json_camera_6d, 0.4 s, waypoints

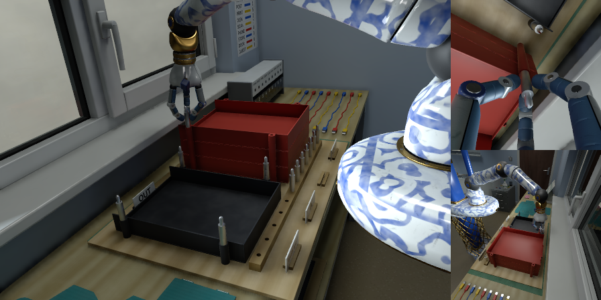R -108 -99 1010, -1 89 46, -91 -20 37, 17, tips 0 -16 146, 14 9 146, -15 8 146. Base. Camera 519, -8 -90 -42
{"arm": {"position": [-0.108, -0.099, 1.010], "rotation": [-0.416, 0.415, -0.809, -0.909, -0.198, 0.366], "gripper": 0.017, "thumb": [0.000, -0.016, 0.146], "index": [0.014, 0.009, 0.146], "middle": [-0.015, 0.008, 0.146]}, "base": [0.000, 0.000, 0.000]}

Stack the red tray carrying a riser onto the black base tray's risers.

{"arm": {"position": [-0.105, -0.154, 0.982], "rotation": [-0.497, 0.412, -0.764, -0.868, -0.250, 0.430], "gripper": 0.024, "thumb": [0.000, -0.019, 0.146], "index": [0.017, 0.009, 0.146], "middle": [-0.018, 0.010, 0.146]}, "base": [0.000, 0.000, 0.000]}
